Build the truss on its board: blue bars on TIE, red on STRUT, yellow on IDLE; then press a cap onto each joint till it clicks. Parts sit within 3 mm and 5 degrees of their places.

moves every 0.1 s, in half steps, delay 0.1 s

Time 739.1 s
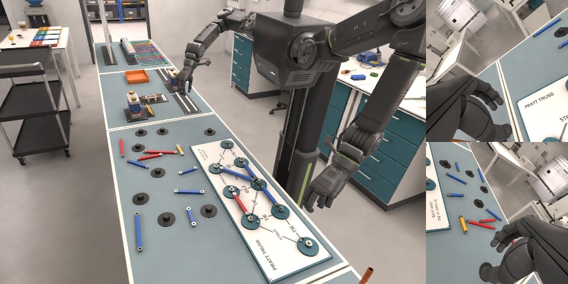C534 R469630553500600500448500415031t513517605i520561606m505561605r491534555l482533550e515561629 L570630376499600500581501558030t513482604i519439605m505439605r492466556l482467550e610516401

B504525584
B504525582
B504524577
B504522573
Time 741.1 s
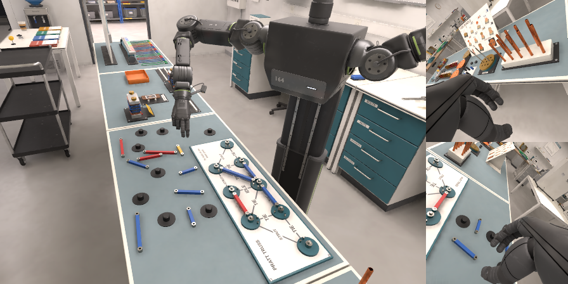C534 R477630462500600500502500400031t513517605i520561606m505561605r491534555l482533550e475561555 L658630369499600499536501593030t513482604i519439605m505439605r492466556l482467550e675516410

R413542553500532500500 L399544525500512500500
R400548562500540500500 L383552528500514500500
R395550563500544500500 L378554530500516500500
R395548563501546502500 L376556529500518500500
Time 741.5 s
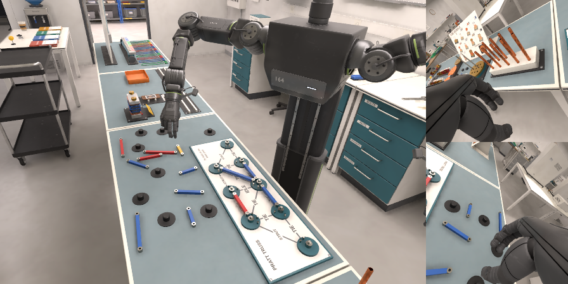C534 R464637470501600500486500401031t513517605i520561606m505561605r491534555l482533550e476558557 L642637373500600499542501591030t513482604i519439605m505439605r492466556l482467550e674523402

R398546563500546503500 L378556530500518500500
R401546563500546503500 L378556530500518500500
R403546562500548503500 L378554530498520501500
R403546559501548502500 L378554530500520503500
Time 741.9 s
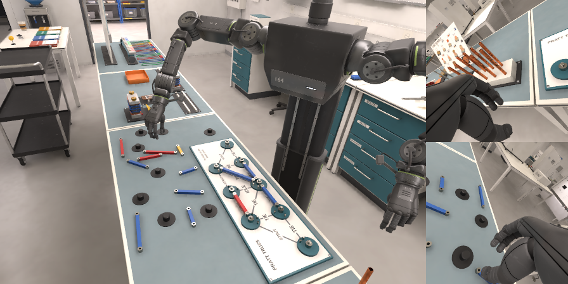C534 R446645480500600499459500409031t513517605i520561606m505561605r491534555l482533550e477557558 L620647378500600500552500586030t513482604i519439605m505439605r492466556l482467550e674541394

R401544557501548502500 L378554528500520503500
R400544559501548502500 L378556528500520503500
R401546560501548502500 L375554527498522501500
R398548560500548500500 L372554530498522501500
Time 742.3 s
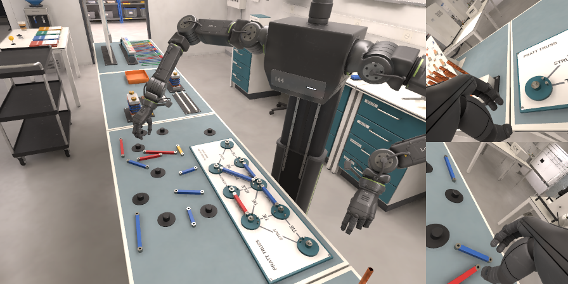C534 R429653490500600500435500424031t513517605i520561606m505561605r491534555l482533550e476562556 L600657382500600500561500579030t513482604i519439605m505439605r492466556l482467550e679574399

R397548561500548500500 L369552530498522501500
R394550561501546502500 L366544530498522501500
R394550561501544502500 L366534530498522501500
R407554555501540502500 L366520530500522500500
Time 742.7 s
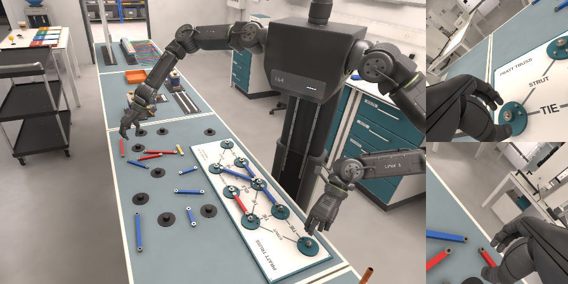C534 R411662501501600500417500445031t513517605i520561606m505561605r491534555l482533550e474570552 L577666387500600500571500571030t513482604i519439605m505439605r492466556l482467550e667603405

R425556545501532502500 L366510533500522500500
R453552528500522503500 L365502531500522503500e381556495
R475544514500514503500 L366498530500522503500e378544495
R491528505 L366496530500520503500e376534495
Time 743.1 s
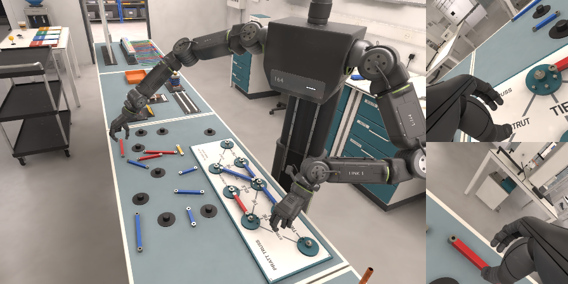C534 R397671509501600500407501463031t513517605i520561606m505561605r491534555l482533550e472582543 L554669393500600500579500561030t513482604i519439605m505439605r492466556l482467550e648617406

L368496531500520500500
L368498531500520500500
L368498531498520501500
L368498531500518503500
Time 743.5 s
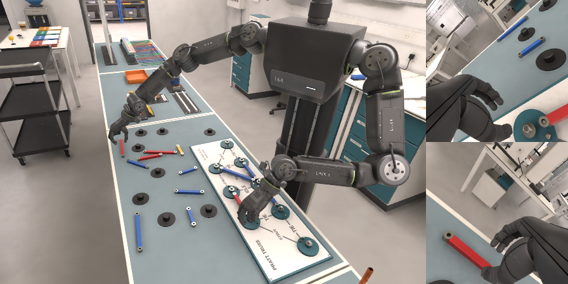C534 R396675510500600500406500466031t513517605i520561606m505561605r491534555l482533550e473586540 L533669397500600500585500552030t513482604i519439605m505439605r492466556l482467550e626622405

L366496530500518503500
L366496530501516502500
L371498529500516500500
L382508526498514501500
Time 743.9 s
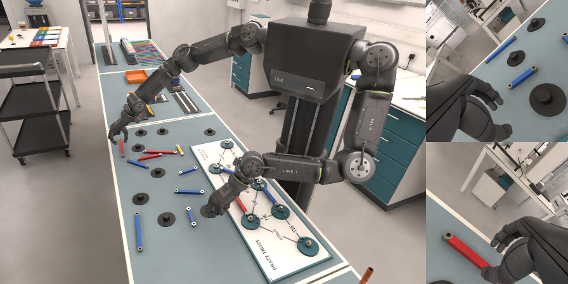C534 R395675510500600500406500466031t513517605i520561606m505561605r491534555l482533550e473586540 L506669403500600500591500541030t513482604i519439605m505439605r492466556l482467550e603622408

L401516523500512503500e394458522
L434528516500508503500e421460511
L464532508e448468501
L489526499e473482500
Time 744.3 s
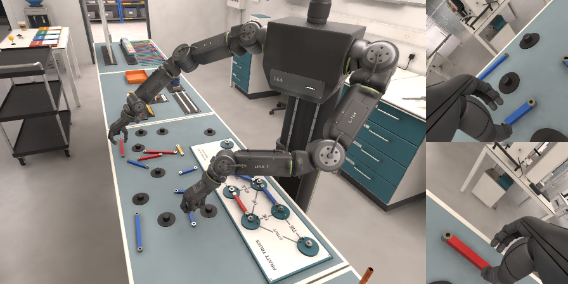C534 R395675510500600500406500466031t513517605i520561606m505561605r491534555l482533550e473586540 L489671408501600500594499534030t513482604i519439605m505439605r492466556l482467550e584615412

hold
hold
hold
hold
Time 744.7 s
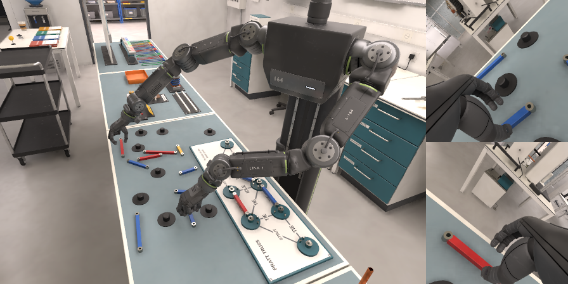C534 R395675510500600500406500466031t513517605i520561606m505561605r491534555l482533550e473586540 L485675408500600500594500533030t513482604i519439605m505439605r492466556l482467550e581613412

hold
hold
R504494499 L506498500
L506498500
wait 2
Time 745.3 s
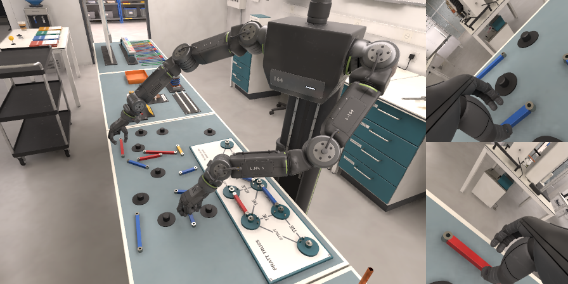C534 R395675510500600500406500466031t513517605i520561606m505561605r491534555l482533550e473586540 L486675408500600500594500533030t513482604i519439605m505439605r492466556l482467550e581613412

R508514501
R510532502
R508540501503500500500
R506534500
R506520500
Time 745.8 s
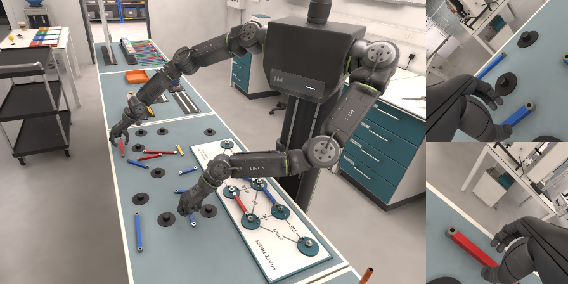C534 R396679510500600500406500466031t513517605i520561606m505561605r491534555l482533550e473589537 L486675408500600500594500533030t513482604i519439605m505439605r492466556l482467550e581613412

R506508500500500500500
hold
hold
hold
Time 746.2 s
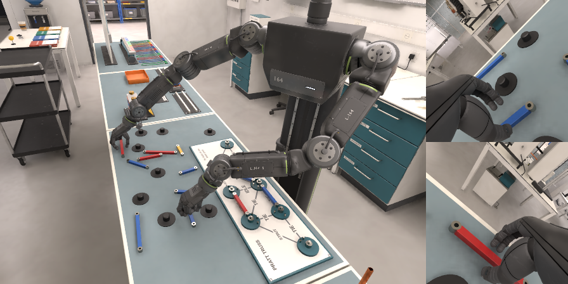C534 R396682510500600501406500466031t513517605i520561606m505561605r491534555l482533550e474592535 L486675408500600500594500533030t513482604i519439605m505439605r492466556l482467550e581613412

Rt501508500i498494500m498494500
Rt501515499i499495500m498493500
Rt501515499i499494500m498493500
Rt501513499i500493500m500492499
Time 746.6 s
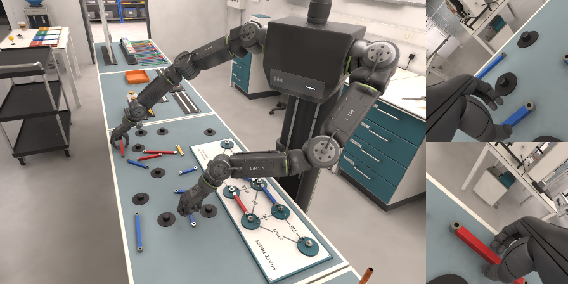C534 R396682510500600501406500465021t514523605i518557606m504556605r491534555l482533550e474592535 L486675408500600500594500533030t513482604i519439605m505439605r492466556l482467550e581613412

Rt501508499i500493499m500492498
Rt501508498i499492499m500491498
Rt500512496i499491498m500491497
Rt500517494
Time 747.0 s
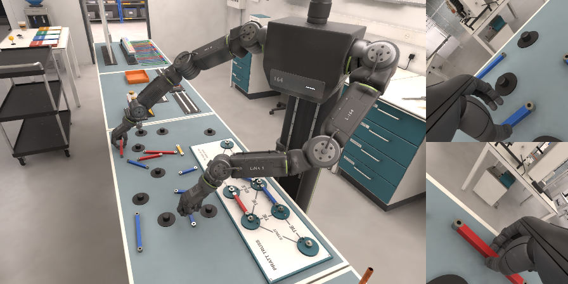C534 R396682510500600501406500465008t514531605i519552606m503551605r491534555l482533550e474592535 L486675408500600500594500533030t513482604i519439605m505439605r492466556l482467550e581613412

Rt500519493
Rt500521492
Rt499523491
hold
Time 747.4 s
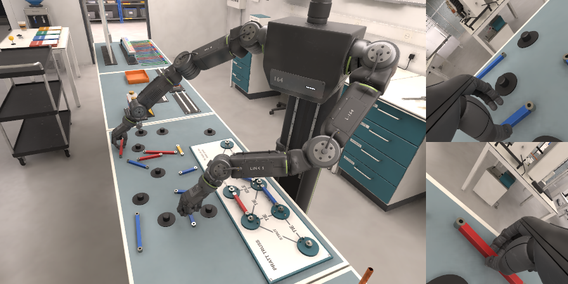C534 R396682510500600500406500465006t514532605i518552606m503550606r491534555l482533550e474592535 L486675408500600500594500533030t513482604i519439605m505439605r492466556l482467550e581613412

hold
R504478499500496500500
R507456499500492500500e490456528
R520434498500480500500
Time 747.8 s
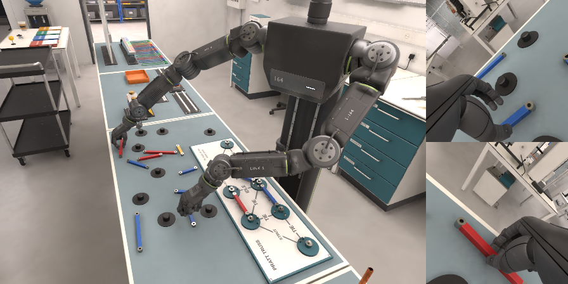C534 R396682510500600501406500465006t514534605i518554607m502552606r491534555l482533550e474592536 L486675408500600500594500533030t513482604i519439605m505439605r492466556l482467550e581613412

R538428498500468500500
R563440496500458500500
R580458491500452500500
R589478489499450498500
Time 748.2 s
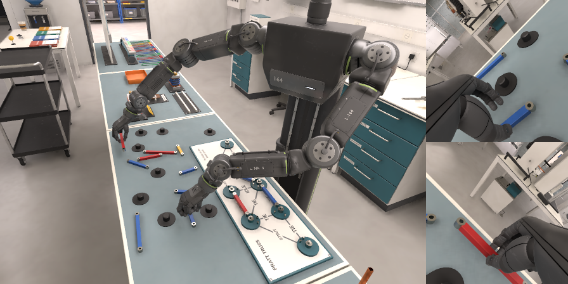C534 R400671510500600501413500451006t514534605i518554607m502552606r491534555l482533550e473580545 L486675408500600500594500533030t513482604i519439605m505439605r492466556l482467550e581614412

R587488487499450498500
R587494487499450498500
R583496488498450501500
R583496488498450501500
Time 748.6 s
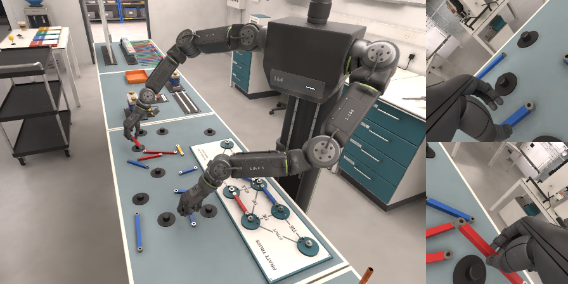C534 R413669508500600501428501430006t514534605i518554607m502552606r491534555l482533550e476573554 L486675408500600500594500533030t513482604i519439605m505439605r492466556l482467550e581613412

R579496489497452500500
R579498489499452498500e517496522
R576498492499452498500e516502521
R577498494500450500500e516504521
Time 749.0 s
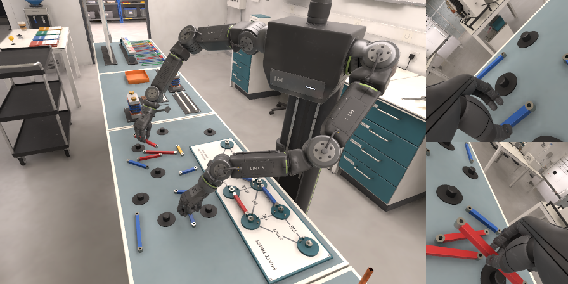C534 R428669506500600500454500411006t514534605i518554607m502552606r491534555l482533550e478571558 L486675408500600500594500533030t513482604i519439605m505439605r492466556l482467550e581613412

R575498495500450500500e518506521
R575496495500452500500e523512523
R574496496499452498500e520510520
R573496495499452498500e516506515
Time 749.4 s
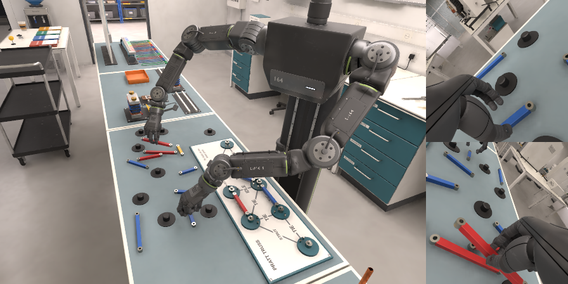C534 R441669505499600500483500402006t514534605i518554607m502552606r491534555l482533550e481571561 L486675408500600500594500533030t513482604i519439605m505439605r492466556l482467550e581613412

R574498493499452498500e507500508
R573496492500452500500e504498505
R574498493500452500500e497492500
R574496493500452500500e496492498
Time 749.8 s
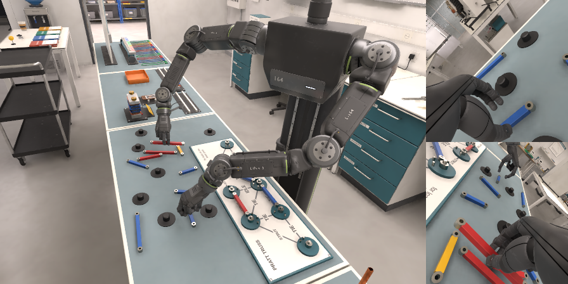C534 R453669503500600500511500401006t514534605i518554607m502552606r491534555l482533550e483572563 L486675408500600500594500533030t513482604i519439605m505439605r492466556l482467550e581613412

R574496493500452500500e492492494
R574496493502452499500e495498494
R574496493502452499500e492498491
R577496494500452497500e491498489
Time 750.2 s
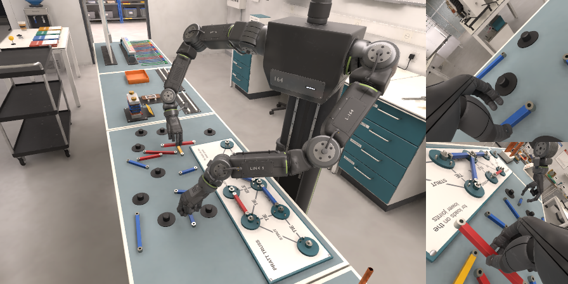C534 R465669502499600500539500408006t514534605i518554607m502552606r491534555l482533550e482570563 L486675408500600500594500533030t513482604i519439605m505439605r492466556l482467550e581613412

R577498494499452498500e491500489
R577498494499452498500e496504495
R576496492500452500500
R578496492500452500500
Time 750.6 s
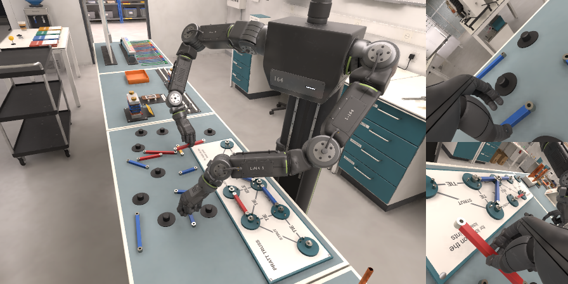C534 R478669501500600500564500423006t514534605i518554607m502552606r491534555l482533550e481570561 L486675408500600500594500533030t513482604i519439605m505439605r492466556l482467550e581614412

R581496492500452500500
R583498491500452500500
R584498490500452500500
R587498490502452499500
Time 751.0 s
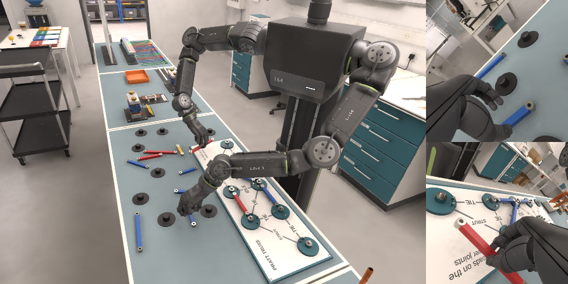C534 R490669499500600500581500442006t514534605i518554607m502552606r491534555l482533550e481573561 L486675408500600500594500533030t513482604i519439605m505439605r492466556l482467550e581614412

R590500490502454499500
R586504491500458500500
R576510492500462500500
R556518494499472498500
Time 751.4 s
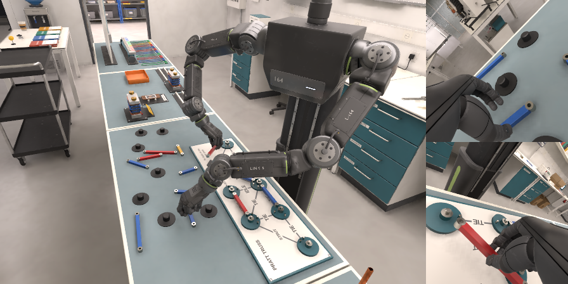C534 R506669498500600501595500470006t514534605i518554607m502552606r491534555l482533550e485582561 L486675408500600500594500533030t513482604i519439605m505439605r492466556l482467550e581614412

R537522497500482500500
R520518498
R508508501500498500500
hold
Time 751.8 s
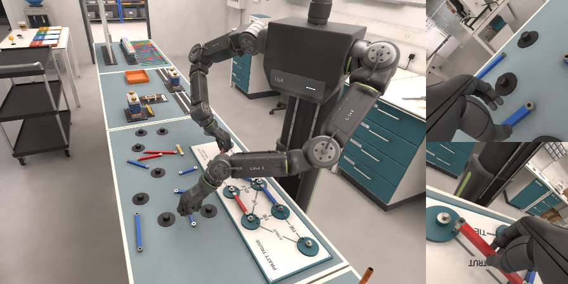C534 R514673497500600500599500483006t514534605i518554607m502552606r491534555l482533550e488590560 L486675408500600500594500533030t513482604i519439605m505439605r492466556l482467550e581614412

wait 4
R503500500
R501500502
hold
hold
hold
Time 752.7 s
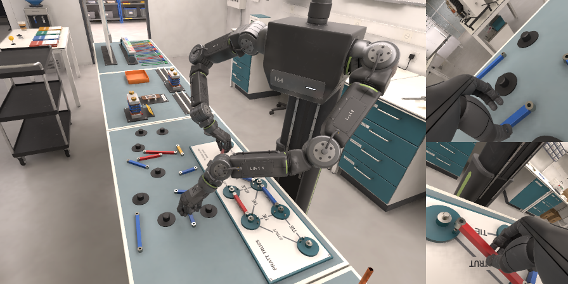C534 R514673497500600500599500483006t514534605i518554607m502552606r491534555l482533550e488591560 L486675408500600500594500533030t513482604i519439605m505439605r492466556l482467550e581614412

R497500500500500494500 L503516500500502500500e493494501
R493502498498500489500 L503534500e486490502
R493502498 L503542500e483488505
R497504500 L503536500500502500500e484492506
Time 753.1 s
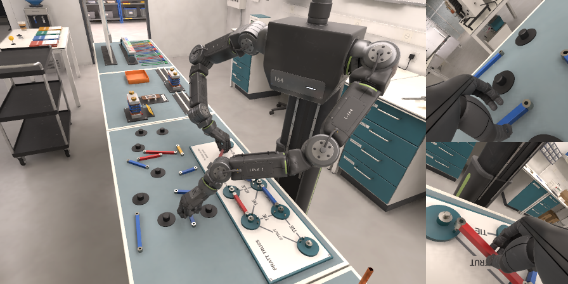C534 R513674497504600500598496483006t514534605i518554607m502552606r491534555l482533550e488591560 L486678408500600500595500532030t513482604i519439605m505439605r492466556l482467550e580613412

R501504502 L504520499e491494505
R503506500 Le495498504
R504508499
R504512499 L504500502
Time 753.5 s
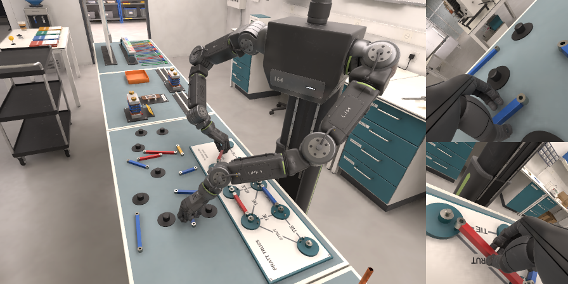C534 R512675497505600499598495483006t514534605i518554607m502552606r491534555l482533550e489592560 L486682408500600500595500532030t513482604i519439605m505439605r492466556l482467550e579612412

R503516500
R501518502
R503514500
hold
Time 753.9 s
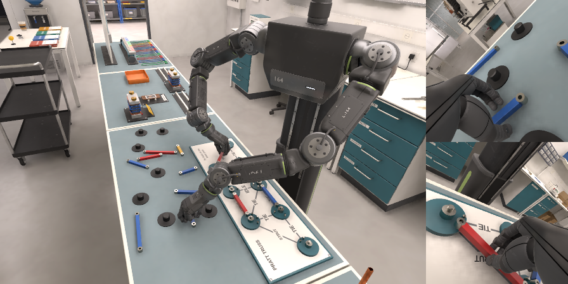C534 R512678497505600499598495483006t514534605i518554607m502552606r491534555l482533550e490594559 L486683408500600500595500532030t513482604i519439605m505439605r492466556l482467550e579612413

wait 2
Lt501488500i499505500m498506501
Lt501487500m498507500
Lt501487500i499505501m499508500
Lt501490499i499506500m500509498
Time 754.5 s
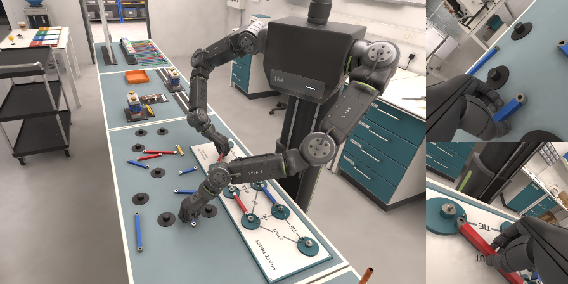C534 R512678497505600499598495483006t514534605i518554607m502552606r491534555l482533550e490595559 L486683408500600500595500532019t513474605i519442606m503443606r492466556l482467550e579612413

Li500507500m500509498
Lt501492498i499509498m500509497
Lt500488497i500509498m501509497
Lt500483495m501509497
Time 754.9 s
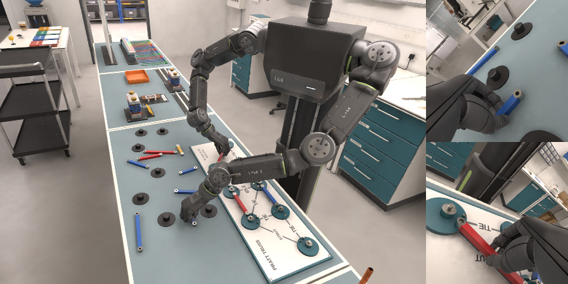C534 R512678497505600499598495483006t514534605i518554607m502552606r491534555l482533550e490595559 L486682408500600500595500532008t515469605i518447606m503450605r492466556l482467550e579612413

Lt500479492
Lt499479492
Lt497480492m501509496
hold
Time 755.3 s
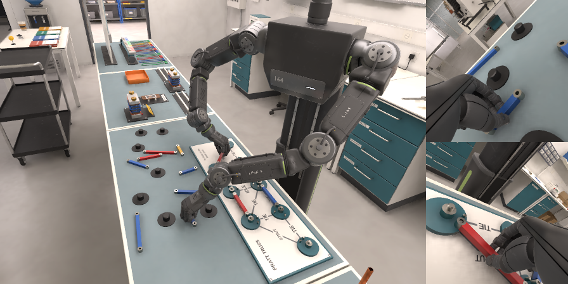C534 R512678497505600499598495483006t514534605i518554607m502552606r491534555l482533550e490595559 L486682408500600500595500532006t515468605i519447606m503450606r492466556l482467550e579612413

hold
Rt498501499i500495499m500495498 L503480500500502500500e501490483
R501500502t500501500i500499500m500499500 L503460500500506500500e508486469
Rt500499500i500501500m500501500 L511442501500518500500e522482452
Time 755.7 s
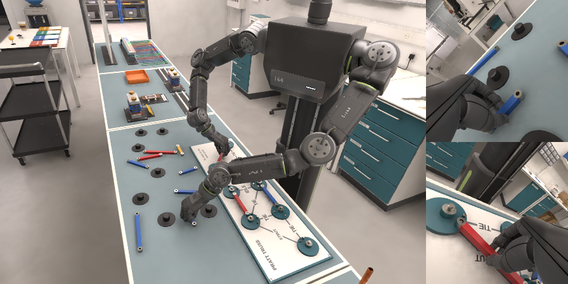C534 R513678497505600499598495483007t514534605i518554607m502552606r491534555l482533550e490595559 L486682408500600500595500531006t514467605i519447606m504449606r492466556l482467550e579612412

Rt500500499i500502500m500502500 L524438500500530500500e534480441
R503498500t500499500i499503500m500503500 L540444500500542500500
R503494500t500498500i499503500m500503500 L554458501500546500500
R502476499500502500500t500488500i500506499m501508500 L565474501501548502500
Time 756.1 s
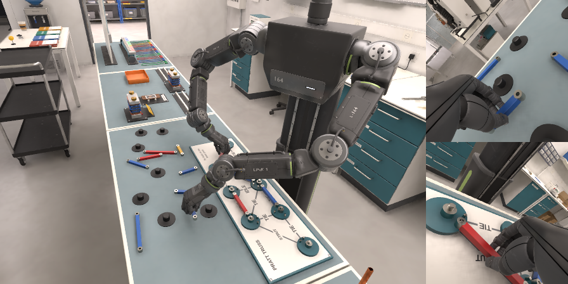C534 R512678497505600499598495483011t514532605i518556607m502554606r491534555l482533550e490595559 L489672408500600499599500517007t513467605i519447606m504449606r492466556l482467550e584609403

R492460499500506500500t499486499i501507498m502509499 L571486502503546500500
R462452499500516500500t499489499i502503499m502506499 L569494500502546499500
R429456498501526502500m502501499 L568500502502546499500
R400470495500536503500m501498500 L564500500500548500500
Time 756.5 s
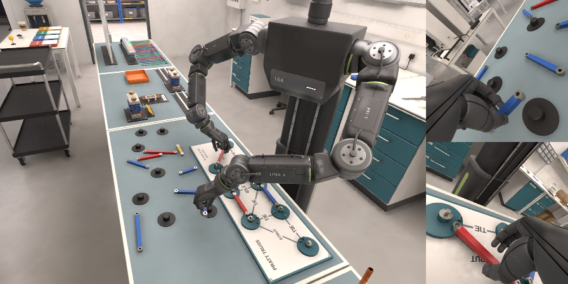C534 R511674497505600499598495481028t513521605i518562606m503562606r491534555l482533550e488590560 L498669408500600500600500493007t513467605i519447606m504449606r492466556l482467550e594606393

R387486496500540503500 L564500500502548499500
R384496495500544503500i500499500 L562500501502548499500
R385498497500544503500 L564498500502546499500
R390498496503544503500 L565500501501548502500
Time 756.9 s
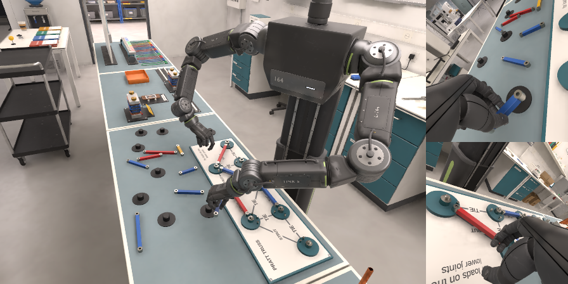C534 R492669496504600498591496458030t513518604i520561606m505561606r491534555l482533550e484583560 L510669408500600500593500462007t513467605i519447606m504449606r492466556l482467550e601602387

R391498494503544503500 L565500501501548502500
R393500496503544503500 L562500501500548500500
R391500494501544504500 L562500501502546499500
R390500496501544504500 L564498500502546499500e523488487
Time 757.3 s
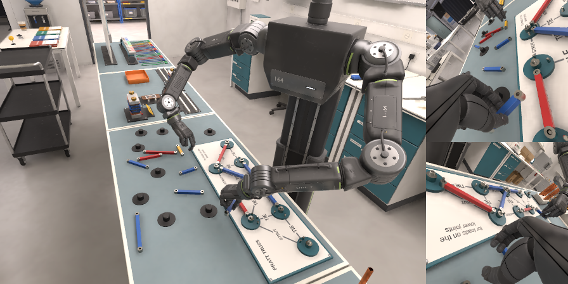C534 R472669495503600499576497436030t513518604i519561606m505561606r491534555l482533550e484584559 L521669408500600500578500438007t513467605i519447606m504449606r492466556l482467550e607600384

R388498494503544503500 L565498501502546499500
R386498494503544503500 L568500502500548500500
R386502494503544503500 L569500500500548500500
R397512495503538503500 L572502500500548500500
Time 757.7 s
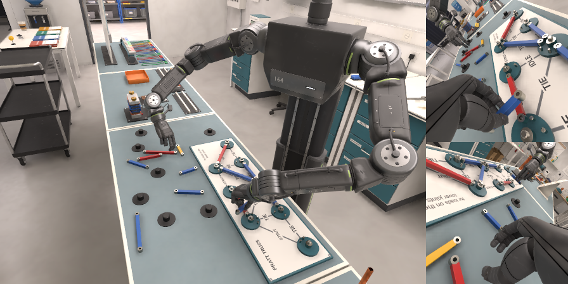C534 R452669494501600499557498418030t513518604i519561606m505561606r491534555l482533550e483589555 L531669408500600500559500419007t513467605i519447606m504449606r492466556l482467550e612599382

R414522496503532503500 L574502499500546497500
R445528495501520502500 L569508500500542497500
R472530498501512502500 L562514501502536499500
R493522498 L544520501500526500500
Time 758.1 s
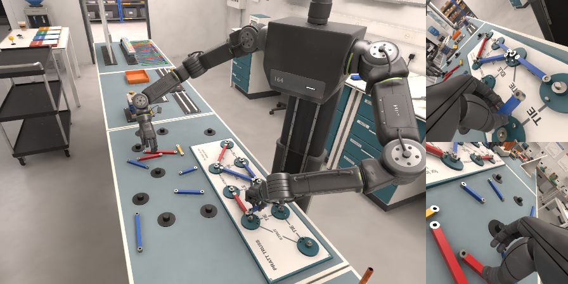C534 R436672493501600500539499408030t513518604i519561606m505561606r491534555l482533550e482596546 L543669408500600499535499406007t513467605i519447606m504449606r492466556l482467550e617598381

L530524500500516500500
L514518501
R503500500
hold
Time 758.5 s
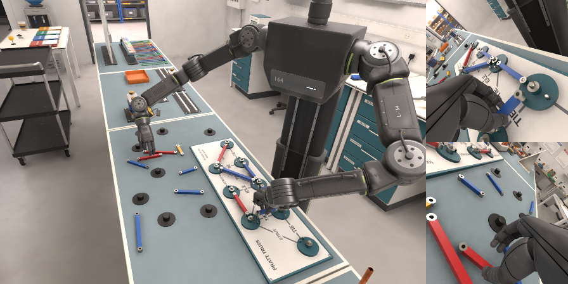C534 R434675493500600500537500407030t513518604i519561606m505561606r491534555l482533550e482598544 L549673409500600499523499403007t513467605i519447606m504449606r492466556l482467550e619599382

hold
hold
R502516499t500502501i500496500m501496500 L503500500501494504500
R500532500t500502500i500497499m500498499 L504502502504488507500
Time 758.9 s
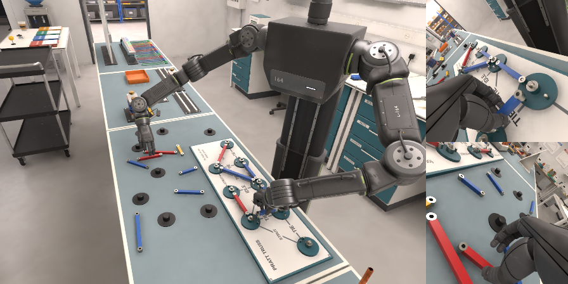C534 R434675493500600500537500407030t513518604i519561606m505561606r491534555l482533550e482598544 L549673409501600499523499403007t513467605i519447606m504449606r492466556l482467550e618599382

R502542499t501512498i500493499m500493498r500500499l501500499 L504504502504488507500
R502536499t500502500i500499500m500499500r500499500l501500500
R503522497t501510498i500495499m500495499r500500499l500500499 L503504500
Rt499497501i500501500m500501501r500500501l500500501 L503506500
